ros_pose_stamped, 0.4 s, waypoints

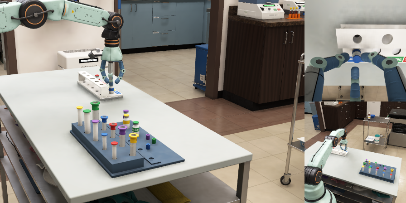R 688 118 73, -1 0 -100, 50 87 0, 27, tips 0 -22 147, 18 11 147, -19 11 147. Base. Camera 6 -1468 540, 46 83 -31, 88 -48 2
pose: {position: {x: 0.6884, y: 0.1176, z: 0.0726}, orientation: {x: -0.257, y: -0.966, z: -0.001, w: 0.004}}
gripper: {position: 0.0268}
thumb: {thumb_x: 0.0000, thumb_y: -0.0217, thumb_z: 0.1465}
index: {index_x: 0.0184, index_y: 0.0106, index_z: 0.1465}
middle: {middle_x: -0.0186, middle_y: 0.0105, middle_z: 0.1465}
base: {forward: 0.0000, left: 0.0000, turn_left: 0.000}

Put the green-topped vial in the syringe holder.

pose: {position: {x: 0.6517, y: -0.0342, z: 0.0898}, orientation: {x: -0.275, y: -0.961, z: -0.002, w: 0.001}}
gripper: {position: 0.0299}
thumb: {thumb_x: 0.0000, thumb_y: -0.0227, thumb_z: 0.1470}
index: {index_x: 0.0196, index_y: 0.0111, index_z: 0.1471}
middle: {middle_x: -0.0203, middle_y: 0.0110, middle_z: 0.1471}
base: {forward: 0.0000, left: -0.0001, turn_left: 0.000}
